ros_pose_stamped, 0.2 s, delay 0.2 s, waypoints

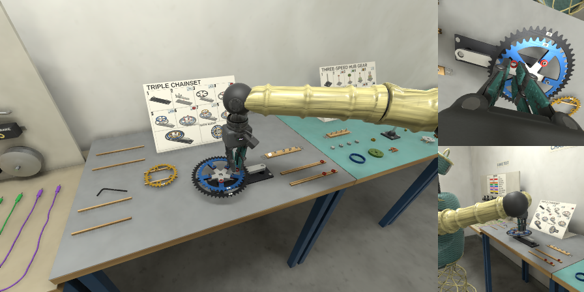R 637 -22 948, 0 -1 -100, -38 92 -1, 14. Base. Camera 137 5 1384, 81 5 -59, 6 -100 0
pose: {position: {x: 0.6369, y: -0.0221, z: 0.9479}, orientation: {x: 0.196, y: -0.981, z: 0.006, w: 0.000}}
gripper: {position: 0.0143}
base: {forward: 0.0000, left: 0.0000, turn_left: 0.000}

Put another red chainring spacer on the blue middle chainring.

pose: {position: {x: 0.6304, y: -0.0075, z: 0.9407}, orientation: {x: 0.192, y: -0.981, z: 0.002, w: -0.002}}
gripper: {position: 0.0095}
base: {forward: 0.0000, left: 0.0000, turn_left: -0.001}
